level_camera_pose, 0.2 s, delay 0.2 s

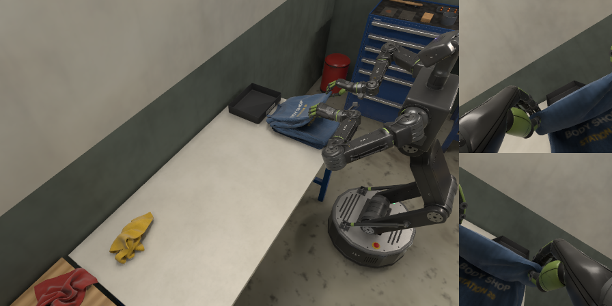R 504 1092 1458, -59 78 22, -64 -62 47, 6, tips 18 39 123, 21 60 126, 4 60 125, -13 55 121, -27 57 110. L 387 1092 1289, -44 77 46, 68 62 -39, 2, tips 14 -43 122, 21 -60 125, 4 -60 125, -13 -56 121, -27 -57 109. Base. Camera 1294, -4 73 69, 100 6 0
R626773614441578522436438547006t500500500i500500500m500500500r500500500l500500500 L597773572456577546568562461002t500500500i500500500m500500500r500500500l500500500 B500500500

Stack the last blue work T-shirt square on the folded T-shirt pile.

R630779611440576524438437546000t499513495i500491496m500497499 L601778569454576547567564462000t503491497i499509497m500503499
